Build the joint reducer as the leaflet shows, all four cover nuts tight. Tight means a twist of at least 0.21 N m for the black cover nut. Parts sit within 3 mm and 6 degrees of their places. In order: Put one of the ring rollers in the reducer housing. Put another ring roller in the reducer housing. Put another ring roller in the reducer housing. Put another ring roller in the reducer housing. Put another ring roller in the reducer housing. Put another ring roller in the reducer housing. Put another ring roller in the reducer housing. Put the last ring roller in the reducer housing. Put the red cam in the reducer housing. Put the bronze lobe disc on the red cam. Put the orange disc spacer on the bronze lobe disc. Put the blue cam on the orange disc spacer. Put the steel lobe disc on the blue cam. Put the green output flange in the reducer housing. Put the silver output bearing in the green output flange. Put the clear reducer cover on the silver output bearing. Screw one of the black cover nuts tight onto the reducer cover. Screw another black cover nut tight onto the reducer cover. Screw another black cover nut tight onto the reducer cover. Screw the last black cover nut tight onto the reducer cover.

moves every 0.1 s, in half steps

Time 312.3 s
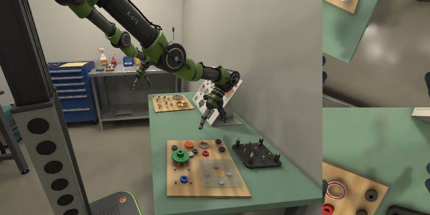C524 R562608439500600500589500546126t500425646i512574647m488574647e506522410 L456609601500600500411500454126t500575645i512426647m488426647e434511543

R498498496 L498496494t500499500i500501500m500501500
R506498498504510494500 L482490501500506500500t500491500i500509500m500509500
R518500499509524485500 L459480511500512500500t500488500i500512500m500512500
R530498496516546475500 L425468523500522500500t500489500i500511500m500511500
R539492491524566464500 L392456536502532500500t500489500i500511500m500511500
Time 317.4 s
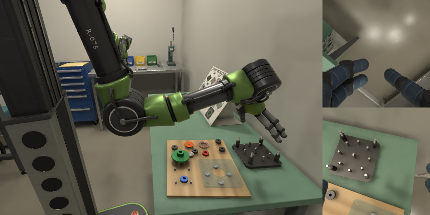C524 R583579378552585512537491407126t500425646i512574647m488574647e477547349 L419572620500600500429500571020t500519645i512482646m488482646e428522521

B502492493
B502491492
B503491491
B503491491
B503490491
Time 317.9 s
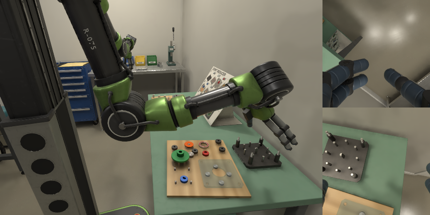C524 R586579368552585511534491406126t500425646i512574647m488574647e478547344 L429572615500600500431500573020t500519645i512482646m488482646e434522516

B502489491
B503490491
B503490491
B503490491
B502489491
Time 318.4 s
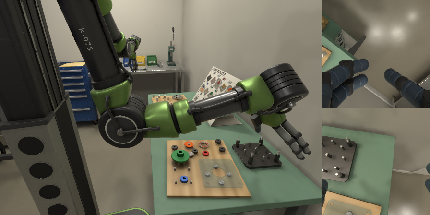C524 R587579358552585509531491405126t500425646i512574647m488574647e479547337 L440572610500600500434500575020t500519645i512482646m488482646e441522511

B503490491
B503490491
B503491491
B502491492
B502491492
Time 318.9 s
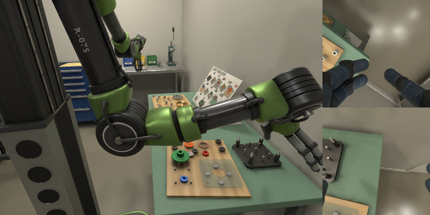C524 R589579348553585507528491404126t500425646i512574647m488574647e480547330 L450572605500600500436500577020t500519645i512482646m488482646e448522505

B502492492
B502493493
B502493494
B502493495
B501494495
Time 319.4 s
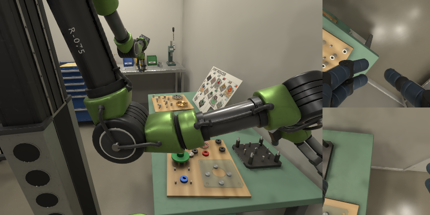C524 R590579340553585506525491404126t500425646i512574647m488574647e480547325 L457572600500600500438500579020t500519645i512482646m488482646e453522501

B501495496
B501497496
B501497497
hold
hold
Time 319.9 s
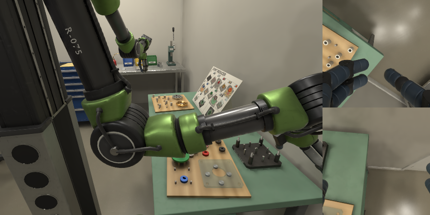C524 R590579336553585505524491403126t500425646i512574647m488574647e481547323 L461572598500600500439500580020t500519645i512482646m488482646e456522499

hold
hold
hold
hold
hold
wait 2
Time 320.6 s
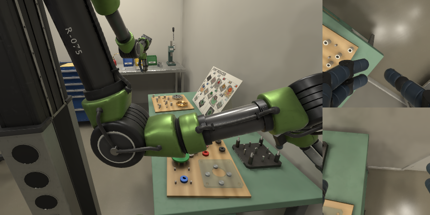C524 R590579336553585505524491403126t500425646i512574647m488574647e481547323 L461572598500600500439500580020t500519645i512482646m488482646e455522499

hold
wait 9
R483496519502504504500
R465492543505508510500
R441488576507514516500
R423486598510520521500
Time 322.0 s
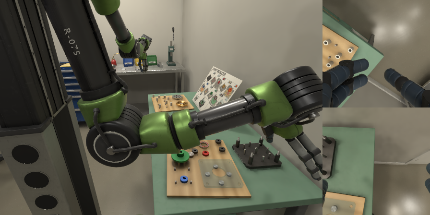C524 R584578345548588505519495402126t500425646i512574647m488574647e478548324 L461572598500600500439500580020t500519645i512482646m488482646e455522499

R414484612510522523500
R410484617510524523500
R410484617508524524500
R410484617508524526500
R410484617508524526500
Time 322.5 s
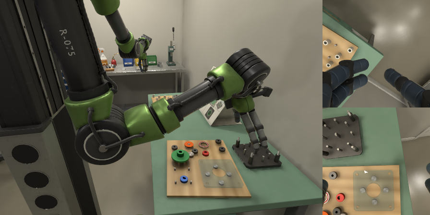C524 R565575370532595502501502400126t500425646i512574647m488574647e469549326 L461572598500600500439500580020t500519645i512482646m488482646e455522499

R408484617508524526500
R408484617508526524500
R408484617506526524500
R410484619504526524500
R410484619504526526500
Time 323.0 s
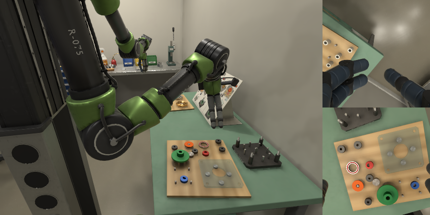C524 R546572395516599501482503402126t500425646i512574647m488574647e469549329 L461572598500600500439500580020t500519645i512482646m488482646e456522499

R410484619504526526500
R412484614502526524500
R424486595501522520500
R441490572501516514500
R463494541
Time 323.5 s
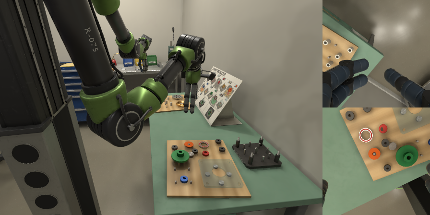C524 R531569416502600500466500406126t500425646i512574647m488574647e473548338 L461572598500600500439500580020t500519645i512482646m488482646e456522499

R481496517502504504500
R494498502
hold
hold
hold
hold
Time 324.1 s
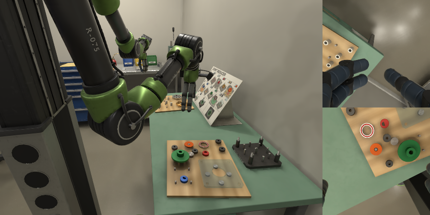C524 R529569418500600500465501406126t500425646i512574647m488574647e473548339 L461572598500600500439500580020t500519645i512482646m488482646e456522499

hold
R498506496e502506504 L498504496e500504502
R498520496e502520504 L498518496e500518502
R498536496e502536504 L498536496e500534502
R498552498e502548502 L498550498e500546502
R498564498e500554500 L498562498e500550502
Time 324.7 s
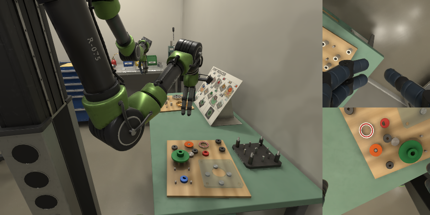C524 R529574417500600500465501406126t500425646i512574647m488574647e473552339 L461578598500600500439500580020t500519645i512482646m488482646e455527499

R498562498e500554500 L498560498e500552502
R498556498e500554502 L498556498e500552502
R498554496500500500500e502554502 L498554498e500552502
R498552496e502554504 L500552496e500552502
R498552496e502554504 L500550496e500552502
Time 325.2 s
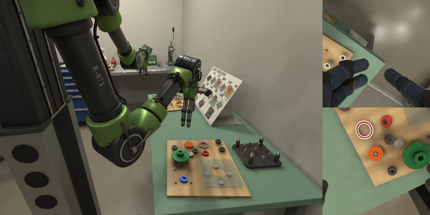C524 R529587417500600500465500406126t500425646i512574647m488574647e473564338 L461590598500600500439500580020t500519645i512482646m488482646e455538499

R498552498e502554504 L500550496e500552502
R498552498e502554504 L498550498e500552502
R498550498e502554504 L498550498e500552504
R498544498e504554506 L498542498e500552504
R500532498e504544506 L498530498e500542504
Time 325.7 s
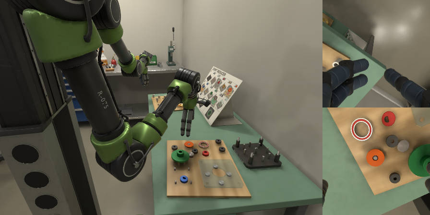C524 R529598418500600500465500406126t500425646i512574647m488574647e473576338 L461601598500600500439500580020t500519645i512482646m488482646e455550499

hold
hold
L498500496
hold
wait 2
R510496469500506498500 L536510475500532500500
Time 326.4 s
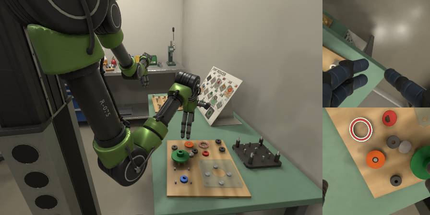C524 R529600418500600500465500406126t500425646i512574647m488574647e473579339 L461604598500600500439500580020t500519645i512482646m488482646e455553499

R524490438500512496500 L575524451500566500500
R543484399502522496500 L603532431500590500500
R557480370502528494500 L603532429502594500500
R564478351501532492500 L573522449502568500500
R566478347499532492500 L538512473
